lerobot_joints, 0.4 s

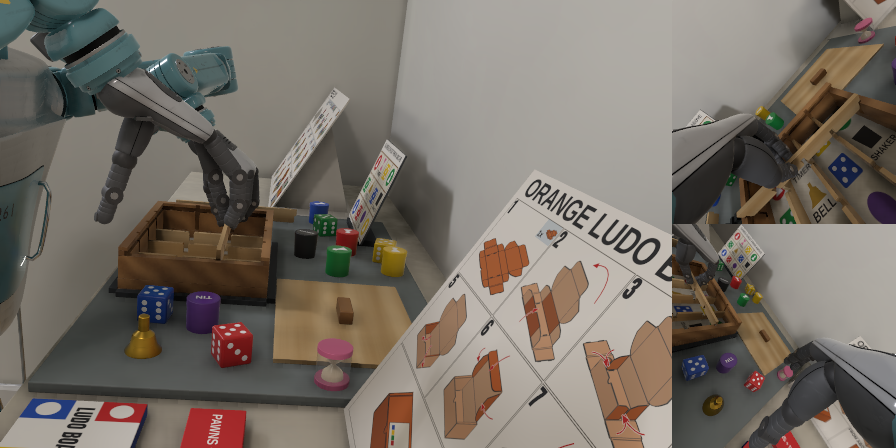R joints 104 84 -50 128 96 -85 26, 455 -321 185, 0 0 -100, 94 34 0, 96, tips 15 -12 123, 21 106 124, 4 106 125. L joints 122 20 -91 122 67 -93 96, 487 18 87, 0 3 -100, -100 9 1, 1, tips 16 -40 124, 20 -56 125, 4 -55 125. Torso joints 128. Base. Camera 557 -915 347, 10 96 -26, 99 -8 10
{"right_j1.pos": 104.0, "right_j2.pos": 83.6, "right_j3.pos": -49.8, "right_j4.pos": 127.7, "right_j5.pos": 96.0, "right_j6.pos": -85.3, "right_j7.pos": 26.5, "right_grip.pos": 100, "right_thumb_x.pos": 15.0, "right_thumb_y.pos": -12.0, "right_thumb_z.pos": 123.1, "right_index_x.pos": 21.2, "right_index_y.pos": 105.6, "right_index_z.pos": 124.3, "right_middle_x.pos": 4.0, "right_middle_y.pos": 106.3, "right_middle_z.pos": 125.3, "left_j1.pos": 122.0, "left_j2.pos": 19.7, "left_j3.pos": -90.6, "left_j4.pos": 122.3, "left_j5.pos": 67.0, "left_j6.pos": -92.5, "left_j7.pos": 96.5, "left_grip.pos": 1, "left_thumb_x.pos": 16.0, "left_thumb_y.pos": -39.6, "left_thumb_z.pos": 124.0, "left_index_x.pos": 20.4, "left_index_y.pos": -55.9, "left_index_z.pos": 125.0, "left_middle_x.pos": 3.5, "left_middle_y.pos": -54.9, "left_middle_z.pos": 124.8, "t1.pos": 128.3, "forward.pos": 0.0, "left.pos": 0.0, "turn_left.pos": 0.0}

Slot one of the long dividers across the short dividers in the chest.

{"right_j1.pos": 104.0, "right_j2.pos": 83.6, "right_j3.pos": -49.8, "right_j4.pos": 127.7, "right_j5.pos": 96.0, "right_j6.pos": -85.3, "right_j7.pos": 26.5, "right_grip.pos": 100, "right_thumb_x.pos": 15.0, "right_thumb_y.pos": -12.0, "right_thumb_z.pos": 123.1, "right_index_x.pos": 21.2, "right_index_y.pos": 105.6, "right_index_z.pos": 124.3, "right_middle_x.pos": 4.0, "right_middle_y.pos": 106.3, "right_middle_z.pos": 125.3, "left_j1.pos": 121.7, "left_j2.pos": 19.7, "left_j3.pos": -90.9, "left_j4.pos": 122.6, "left_j5.pos": 66.6, "left_j6.pos": -92.5, "left_j7.pos": 96.9, "left_grip.pos": 0, "left_thumb_x.pos": 18.1, "left_thumb_y.pos": -53.9, "left_thumb_z.pos": 118.8, "left_index_x.pos": 20.0, "left_index_y.pos": -46.4, "left_index_z.pos": 121.4, "left_middle_x.pos": 4.2, "left_middle_y.pos": -49.9, "left_middle_z.pos": 122.4, "t1.pos": 128.3, "forward.pos": -0.1, "left.pos": 0.1, "turn_left.pos": 0.0}
